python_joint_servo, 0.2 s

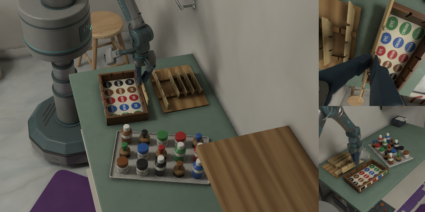R joints 32 50 91 2 40 -153, 541 -319 97, -1 2 -100, -87 -49 -1, 3. Torso joints 277. Base. Camera 953 -1712 1432, -16 68 -72, 96 26 4
arm.servo_j([0.564, 0.872, 1.589, 0.026, 0.696, -2.667])
arm.gripper.move(0.003)
torso.move(0.277)
base.move(0.000, 0.000, 0.000)

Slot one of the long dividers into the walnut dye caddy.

arm.servo_j([0.633, 0.855, 1.638, 0.018, 0.677, -2.714])
arm.gripper.move(0.000)
